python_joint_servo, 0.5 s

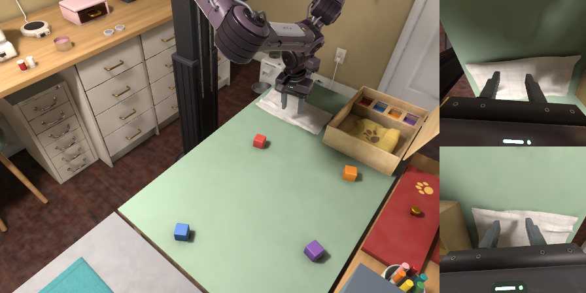R joints 70 24 -107 104 -62 -25 69, 355 -26 75, 5 11 -99, -99 -10 -6, 46. L joints 76 37 -119 117 -54 -26 59, 306 104 74, 2 -11 -99, 97 -24 4, 46. Torso joints 854. Base. Camera 688 -844 759, -44 54 -72, 79 62 -1
right.servo_j([1.220, 0.422, -1.869, 1.810, -1.079, -0.444, 1.205])
right.gripper.move(0.046)
left.servo_j([1.323, 0.653, -2.071, 2.043, -0.936, -0.455, 1.025])
left.gripper.move(0.046)
torso.move(0.854)
base.move(0.000, 0.000, 0.000)

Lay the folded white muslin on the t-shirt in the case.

right.servo_j([1.165, 0.408, -1.851, 1.831, -1.096, -0.493, 1.374])
left.servo_j([1.308, 0.685, -2.035, 1.974, -0.914, -0.406, 1.072])
